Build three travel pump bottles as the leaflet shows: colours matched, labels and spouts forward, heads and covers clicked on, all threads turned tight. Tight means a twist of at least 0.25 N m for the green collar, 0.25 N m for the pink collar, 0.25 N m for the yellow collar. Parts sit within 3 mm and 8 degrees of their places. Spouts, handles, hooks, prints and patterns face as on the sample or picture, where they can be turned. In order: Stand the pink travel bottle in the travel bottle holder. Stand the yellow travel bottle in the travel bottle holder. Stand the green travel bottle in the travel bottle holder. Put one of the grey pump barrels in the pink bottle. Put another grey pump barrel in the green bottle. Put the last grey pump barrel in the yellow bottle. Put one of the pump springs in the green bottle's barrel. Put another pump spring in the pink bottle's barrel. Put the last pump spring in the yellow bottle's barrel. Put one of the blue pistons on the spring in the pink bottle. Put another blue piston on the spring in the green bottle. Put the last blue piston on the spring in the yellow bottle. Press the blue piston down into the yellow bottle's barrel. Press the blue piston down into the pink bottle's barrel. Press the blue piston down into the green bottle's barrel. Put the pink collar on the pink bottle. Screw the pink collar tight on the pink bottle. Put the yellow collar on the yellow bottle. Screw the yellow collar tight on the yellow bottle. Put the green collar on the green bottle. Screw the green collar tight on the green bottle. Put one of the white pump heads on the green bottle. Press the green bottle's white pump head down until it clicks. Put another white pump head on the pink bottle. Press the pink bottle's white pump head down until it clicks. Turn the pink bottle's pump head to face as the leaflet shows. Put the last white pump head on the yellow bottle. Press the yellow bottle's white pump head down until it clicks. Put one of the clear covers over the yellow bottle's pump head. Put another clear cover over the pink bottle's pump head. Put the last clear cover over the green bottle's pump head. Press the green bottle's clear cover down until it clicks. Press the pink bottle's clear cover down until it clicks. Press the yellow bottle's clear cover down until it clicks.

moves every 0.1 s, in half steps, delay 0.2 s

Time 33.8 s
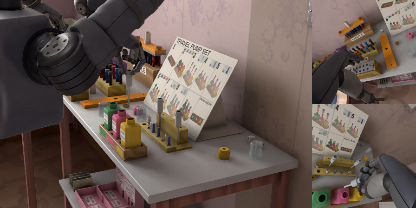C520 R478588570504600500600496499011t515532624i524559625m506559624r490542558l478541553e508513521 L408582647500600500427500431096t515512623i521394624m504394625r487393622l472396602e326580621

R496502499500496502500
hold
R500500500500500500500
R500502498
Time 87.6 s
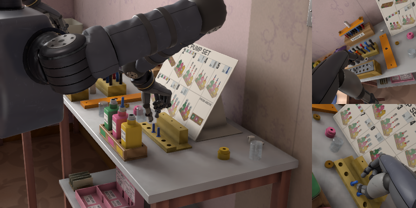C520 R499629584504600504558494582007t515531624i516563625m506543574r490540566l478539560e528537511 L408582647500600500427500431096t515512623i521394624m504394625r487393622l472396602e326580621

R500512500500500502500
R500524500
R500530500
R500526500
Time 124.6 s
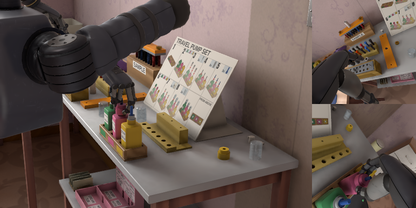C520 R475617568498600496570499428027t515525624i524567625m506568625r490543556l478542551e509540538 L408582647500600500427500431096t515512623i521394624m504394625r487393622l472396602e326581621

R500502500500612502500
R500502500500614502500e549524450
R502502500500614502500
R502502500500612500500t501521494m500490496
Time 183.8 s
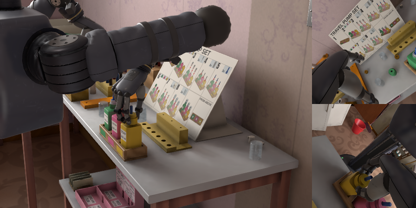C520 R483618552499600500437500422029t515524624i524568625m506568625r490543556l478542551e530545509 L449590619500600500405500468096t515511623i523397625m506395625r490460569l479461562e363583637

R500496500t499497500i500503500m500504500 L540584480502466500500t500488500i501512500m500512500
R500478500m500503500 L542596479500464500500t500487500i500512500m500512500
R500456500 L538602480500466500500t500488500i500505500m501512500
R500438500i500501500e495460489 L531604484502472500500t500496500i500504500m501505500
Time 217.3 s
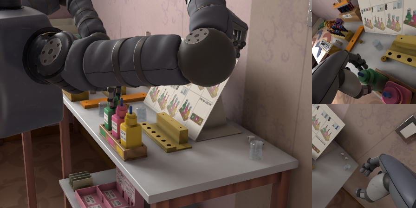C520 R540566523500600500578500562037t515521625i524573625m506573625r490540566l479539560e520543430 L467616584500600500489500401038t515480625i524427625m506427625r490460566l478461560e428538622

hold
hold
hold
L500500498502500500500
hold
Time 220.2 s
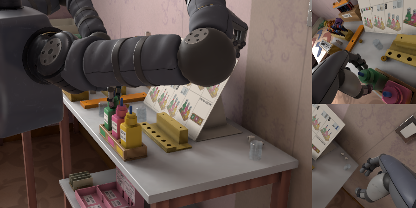C520 R540566523500600500578500562037t515521625i524573625m506573625r490540566l479539560e520543430 L467616584499600500489499401038t515480625i524427625m506427625r490460566l478461560e428538622

hold
hold
hold
L500500500501500498500
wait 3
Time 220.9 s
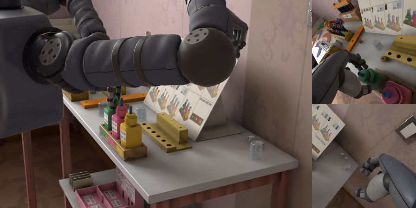C520 R540566523500600500578500562037t515521625i524573625m506573625r490540566l479539560e520543430 L467616584500600500488500401038t515480625i524427625m506427625r490460566l478461560e428538622

hold
hold
L500500500499500502500
hold
L500500500500500500500
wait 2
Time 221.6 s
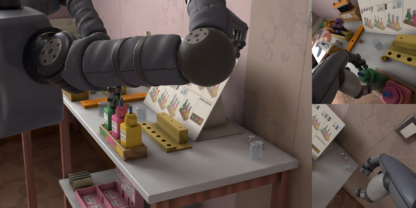C520 R540566523500600500578500562037t515521625i524573625m506573625r490540566l479539560e520543430 L467616584499600500489500401038t515480625i524427625m506427625r490460566l478461560e428538622

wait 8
L500498502500500498500
hold
hold
hold
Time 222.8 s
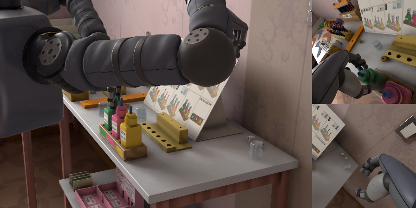C520 R540566523500600500578500562037t515521625i524573625m506573625r490540566l479539560e520543430 L467616584501600500488500401038t515480625i524427625m506427625r490460566l478461560e427538623

hold
hold
L498502499500500502500
hold
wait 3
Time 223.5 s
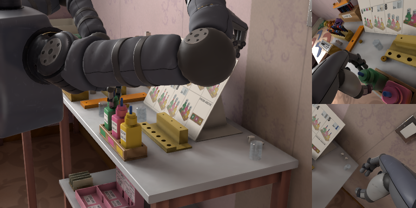C520 R540566523500600500578500562037t515521625i524573625m506573625r490540566l479539560e520543430 L467616584500600500488500401038t515480625i524427625m506427625r490460566l478461560e428538622

hold
hold
L502500500
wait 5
L498498500
hold
hold
hold
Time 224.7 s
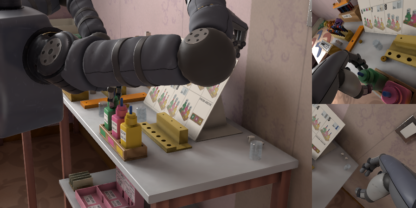C520 R540566523500600500578500562037t515521625i524573625m506573625r490540566l479539560e520543430 L467616584500600500488500401038t515480625i524427625m506427625r490460566l478461560e428538622

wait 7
L500500502500500498500
Le499492496
hold
hold
hold
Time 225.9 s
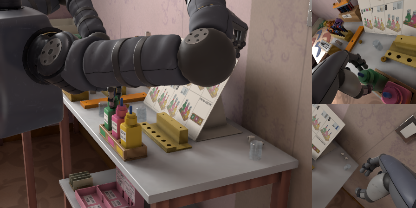C520 R540566523500600500578500562037t515521625i524573625m506573625r490540566l479539560e520543430 L467616584501600500488500401038t515480625i524427625m506427625r490460566l478461560e427538622

hold
hold
L500502498
L500502498500500502500
L500500498
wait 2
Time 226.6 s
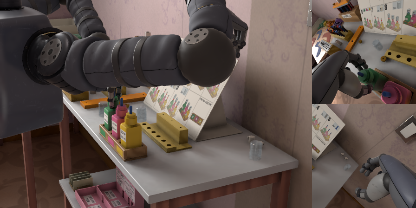C520 R540566523500600500578500562037t515521625i524573625m506573625r490540566l479539560e520543430 L467616584500600500488500401038t515480625i524427625m506427625r490460566l478461560e428537622

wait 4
L499500502
hold
L498500500500500498500
hold
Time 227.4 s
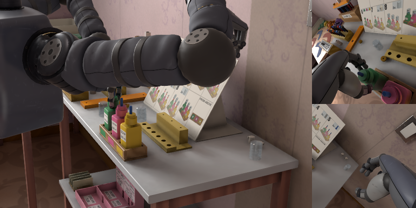C520 R540566523500600500578500562037t515521625i524573625m506573625r490540566l479539560e520543430 L467616584500600500488500401038t515480625i524427625m506427625r490460566l478461560e428537622

hold
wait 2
L502498500
L502498500500500502500
hold
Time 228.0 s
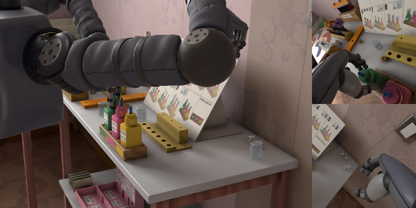C520 R540566523500600500578500562037t515521625i524573625m506573625r490540566l479539560e520543430 L467616584501600500488500401038t515480625i524427625m506427625r490460566l478461560e427537622

hold
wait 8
L500502500
hold
hold
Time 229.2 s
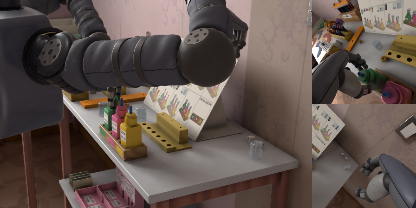C520 R540566523500600500578500562037t515521625i524573625m506573625r490540566l479539560e520543430 L467616584500600500488500401038t515480625i524427625m506427625r490460566l478461560e428537622

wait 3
L498498500
L498498500500500498500
hold
hold
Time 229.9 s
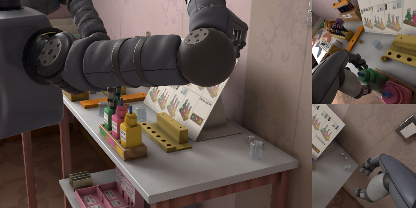C520 R540566523500600500578500562037t515521625i524573625m506573625r490540566l479539560e520543430 L467616584500600500488500401038t515480625i524427625m506427625r490460566l478461560e428537622

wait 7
L500500500499500502500
hold
hold
hold
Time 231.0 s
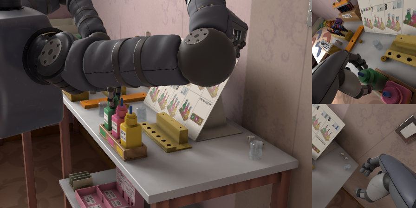C520 R540566523500600500578500562037t515521625i524573625m506573625r490540566l479539560e520543430 L467616584500600499489499401038t515480625i524427625m506427625r490460566l478461560e427537622

hold
hold
L500502500502500500500
hold
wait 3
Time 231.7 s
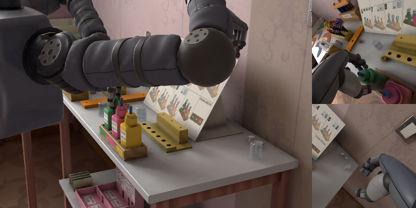C520 R540566523500600500578500562037t515521625i524573625m506573625r490540566l479539560e520543430 L467616584500600500488500401038t515480625i524427625m506427625r490460566l478461560e428537622

hold
L500498500
L500498500500500498500
hold
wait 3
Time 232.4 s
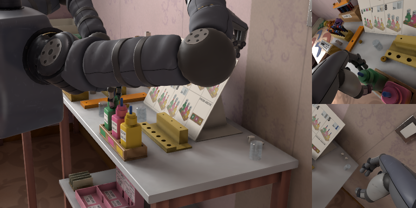C520 R540566523500600500578500562037t515521625i524573625m506573625r490540566l479539560e520543430 L467616584500600500489500401038t515480625i524427625m506427625r490460566l478461560e428537622

hold
hold
L498498500
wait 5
L500502500500500502500
hold
hold
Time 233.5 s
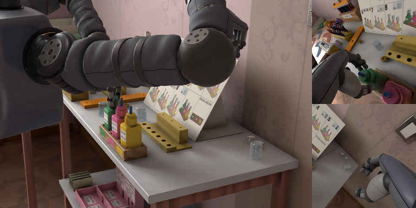C520 R540566523500600500578500562037t515521625i524573625m506573625r490540566l479539560e520543430 L467616584500600500489500401038t515480625i524427625m506427625r490460566l478461560e427537622

L500500500
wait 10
L500500498500500498500
hold
hold
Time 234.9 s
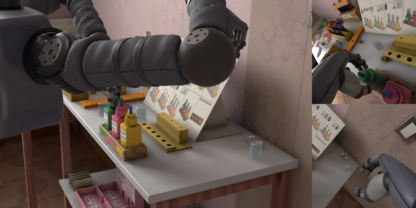C520 R540566523500600500578500562037t515521625i524573625m506573625r490540566l479539560e520543430 L467616584500600500489500401038t515480625i524427625m506427625r490460566l478461560e428537622

hold
hold
hold
L500498502
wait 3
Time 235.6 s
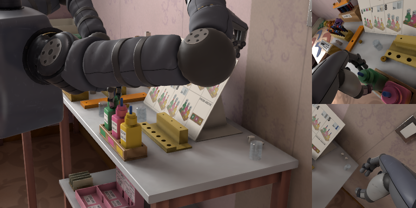C520 R540566523500600500578500562037t515521625i524573625m506573625r490540566l479539560e520543430 L467616584500600500489500401038t515480625i524427625m506427625r490460566l478461560e428537622

hold
L498500500
L498500500500500502500
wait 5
L500502498
hold
L500500500
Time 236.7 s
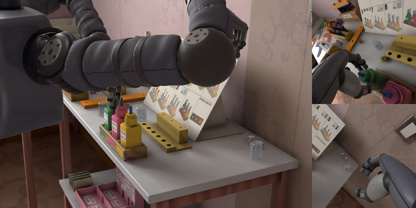C520 R540566523500600500578500562037t515521625i524573625m506573625r490540566l479539560e520543430 L467616584500600500489500401038t515480625i524427625m506427625r490460566l478461560e428537622

hold
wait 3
L500500500500500498500
L500500502
hold
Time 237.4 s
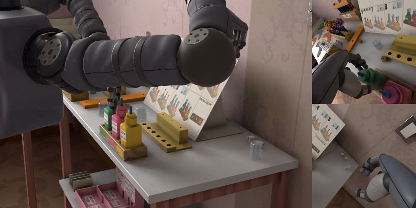C520 R540566523500600500578500562037t515521625i524573625m506573625r490540566l479539560e520543430 L467616584500600500489500401038t515480625i524427625m506427625r490460566l478461560e428537622

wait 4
L500498498
hold
hold
hold
